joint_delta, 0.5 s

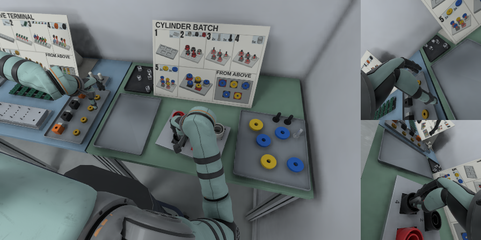R joints 14 22 -11 128 81 -115 21, 377 -140 57, 0 0 -100, 59 81 0, 4, tips 13 30 104, 20 49 106, 5 45 105. L joints 79 66 -81 138 80 -109 144, 403 180 131, 0 -1 -100, -96 -27 0, 76, tips 13 6 104, 17 -83 105, 3 -83 105. Torso joints 283. Base. Camera 74 -296 661, 50 24 -83, 32 -94 -8

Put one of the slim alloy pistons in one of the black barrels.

R515514500511524485531517t500490500i500510500m500513500 L500500500500500500500499t500500500i500500500m500500500 B500500500
